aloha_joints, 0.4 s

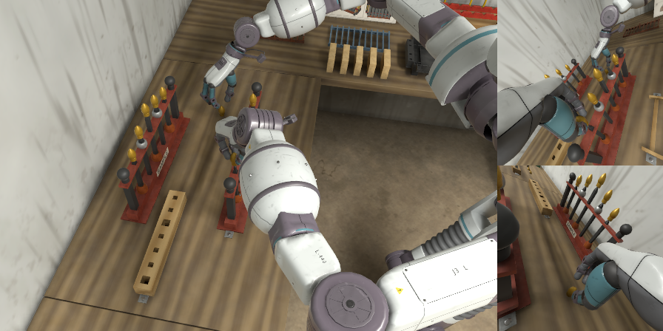R joints 70 86 -62 89 106 -38 -29, 645 -642 74, -1 1 -100, 93 35 0, 25, tips 21 35 153, 34 80 154, 9 81 154. L joints 115 16 -91 102 69 -55 33, 645 -245 236, 1 -2 -100, -50 86 -3, 11, tips 22 -42 153, 34 -73 154, 9 -74 155. Torso joints 452. Camera 724 554 1172, -9 -63 -77, -99 15 0
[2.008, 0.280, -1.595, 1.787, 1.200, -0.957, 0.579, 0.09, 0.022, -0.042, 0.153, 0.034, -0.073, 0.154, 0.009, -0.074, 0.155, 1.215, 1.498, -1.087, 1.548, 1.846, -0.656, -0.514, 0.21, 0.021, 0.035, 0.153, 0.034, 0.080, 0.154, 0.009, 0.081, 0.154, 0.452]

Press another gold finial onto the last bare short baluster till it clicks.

[1.997, 0.282, -1.600, 1.788, 1.189, -0.952, 0.580, 0.00, 0.022, -0.058, 0.148, 0.032, -0.066, 0.152, 0.009, -0.065, 0.150, 1.192, 1.483, -1.096, 1.533, 1.843, -0.621, -0.517, 0.21, 0.022, 0.036, 0.153, 0.034, 0.081, 0.154, 0.009, 0.081, 0.154, 0.452]
